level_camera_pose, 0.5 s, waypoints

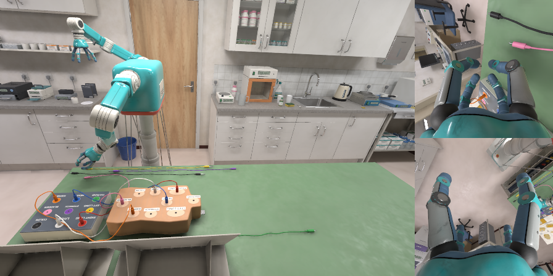R -834 177 1407, 1 100 0, 9 0 -100, 126, tips 0 -73 123, 72 0 123, 0 72 123, -72 0 123. L -665 655 868, -74 64 -20, 26 55 80, 27, tips 0 20 123, 20 0 123, 0 -20 123, -20 0 123. Base. Camera 1625, 2 47 88, 100 -5 0
R292544602501600500509500400126t500500500i500500500m500500500r500500500 L334664467426564480526555580027t500500500i500500500m500500500r500500500 B500500500

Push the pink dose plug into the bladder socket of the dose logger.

L334666467426565480525554580027r501500500
